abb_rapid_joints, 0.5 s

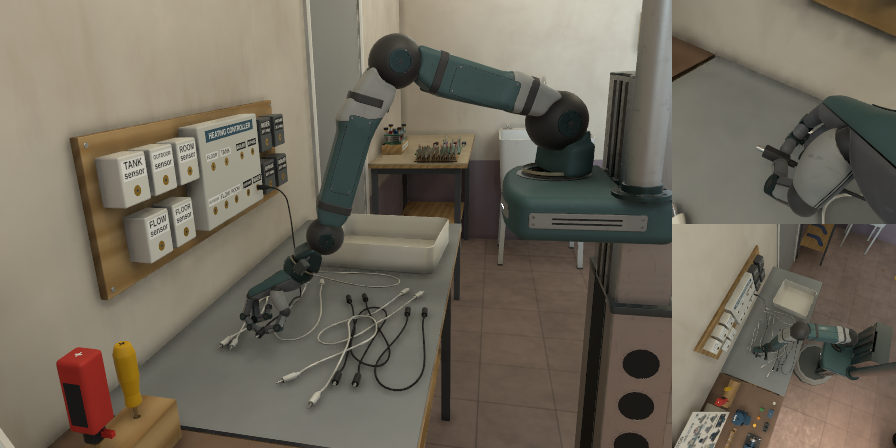R joints -22 62 100 -23 34, 611 254 55, 2 37 -93, 100 -8 -1, 2, tips 18 34 106, 18 57 108, 7 44 64. Torso joints 757. Base. Camera 173 1135 566, 28 -92 -28, -96 -28 -5
MoveAbsJ [-21.8,61.7,99.6,-22.9,33.9], vmax, fine, tool0;
g_MoveTo 1.6;
Set_thumb [18.3,34.0,105.9];
Set_index [18.4,57.3,107.5];
Set_middle [6.7,43.9,63.6];
Set_torso [756.9];
Set_base [0.0,0.0,0.0];

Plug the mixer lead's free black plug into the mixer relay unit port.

MoveAbsJ [-18.1,42.8,108.1,-8.9,46.4], vmax, fine, tool0;
g_MoveTo 0.0;
Set_thumb [18.1,39.4,102.7];
Set_index [19.5,50.3,104.0];
Set_middle [6.7,44.9,63.0];
